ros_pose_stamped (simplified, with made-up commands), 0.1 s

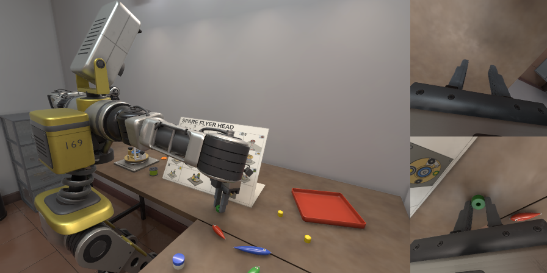R 250 -376 18, -17 7 -98, -36 -93 0, 24. L 380 514 147, 0 0 -100, -32 95 0, 40. Base. Camera -273 -723 453, 75 60 -28, 63 -78 1
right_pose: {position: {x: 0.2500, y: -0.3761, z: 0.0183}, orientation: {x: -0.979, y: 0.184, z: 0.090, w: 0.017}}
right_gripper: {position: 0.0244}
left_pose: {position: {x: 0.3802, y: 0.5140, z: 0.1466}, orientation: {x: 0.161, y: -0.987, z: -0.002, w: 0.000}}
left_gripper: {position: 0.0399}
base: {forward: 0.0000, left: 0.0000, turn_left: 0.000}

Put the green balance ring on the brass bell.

right_pose: {position: {x: 0.2500, y: -0.3761, z: 0.0243}, orientation: {x: -0.979, y: 0.184, z: 0.090, w: 0.017}}
right_gripper: {position: 0.0005}
